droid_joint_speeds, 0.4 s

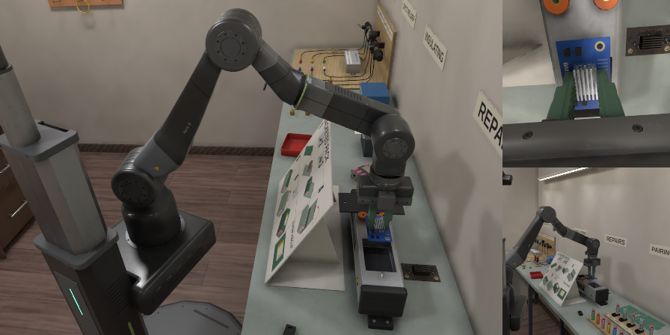R joints 67 45 68 0 67 -90, 233 -562 152, 1 0 -100, 39 -92 0, 21. Torso joints 443. Base. Camera -488 -692 787, 70 45 -56, 51 -86 -6

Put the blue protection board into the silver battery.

[0.15, 0.12, 0.02, 0.00, -0.14, -0.15, 1.00, 0.000, 0.000, 0.000, 0.000]
